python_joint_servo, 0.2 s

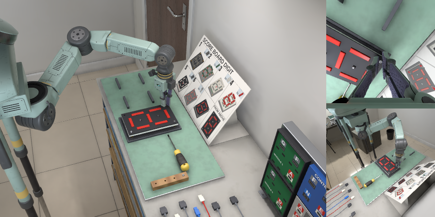R joints -53 110 92 94 70 87 -160, 756 40 66, 0 0 -100, 86 50 0, 8. Torso joints 618. Base. Camera 333 -1082 1115, 26 69 -67, 94 -34 0
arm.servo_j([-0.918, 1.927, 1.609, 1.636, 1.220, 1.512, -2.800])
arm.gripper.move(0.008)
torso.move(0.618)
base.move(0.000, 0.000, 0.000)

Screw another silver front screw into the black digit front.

arm.servo_j([-0.916, 1.897, 1.586, 1.630, 1.248, 1.537, -2.481])
arm.gripper.move(0.000)
